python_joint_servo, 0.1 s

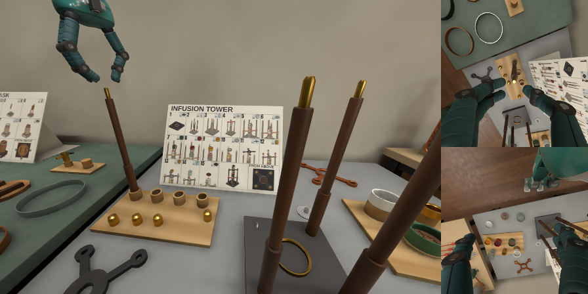R joints 20 124 20 127 -45 92 137, 250 -303 1164, 0 0 -100, 0 100 0, 126, tips 0 -75 146, 12 74 147, -12 74 147. L joints 105 82 -84 90 -73 94 16, 474 365 1095, 0 1 -100, 97 -25 0, 28, tips 0 23 145, 12 -22 146, -12 -23 146. Torso joints 483. Base. Head 15 23. Camera 197 25 1074, 89 24 -39, 27 -96 0
right.servo_j([0.352, 2.167, 0.341, 2.222, -0.777, 1.600, 2.383])
right.gripper.move(0.126)
right.move_thumb(0.000, -0.075, 0.146)
right.move_index(0.012, 0.074, 0.147)
right.move_middle(-0.012, 0.074, 0.147)
left.servo_j([1.826, 1.427, -1.465, 1.571, -1.269, 1.642, 0.274])
left.gripper.move(0.028)
left.move_thumb(0.000, 0.023, 0.145)
left.move_index(0.012, -0.022, 0.146)
left.move_middle(-0.012, -0.023, 0.146)
torso.move(0.483)
base.move(0.000, 0.000, 0.000)
head.move(0.269, 0.401)

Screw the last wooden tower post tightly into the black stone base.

right.servo_j([0.351, 2.169, 0.342, 2.221, -0.776, 1.599, 2.382])
left.servo_j([1.795, 1.430, -1.487, 1.593, -1.283, 1.589, 0.276])
left.move_index(0.012, -0.022, 0.147)
left.move_middle(-0.012, -0.022, 0.146)
head.move(0.268, 0.401)
